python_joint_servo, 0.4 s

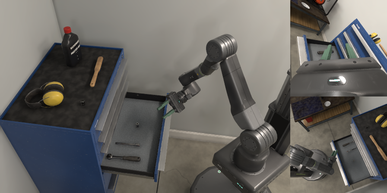R joints 90 50 90 80 83 -11, 263 -433 299, 98 4 -21, 19 -63 76, 45. Torso joints 374. Camera 898 318 1362, -41 -59 -69, -81 58 -1
arm.servo_j([1.579, 0.874, 1.574, 1.399, 1.441, -0.185])
arm.gripper.move(0.045)
torso.move(0.374)

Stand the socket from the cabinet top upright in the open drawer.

arm.servo_j([1.398, 0.694, 1.429, 1.209, 1.378, 0.337])
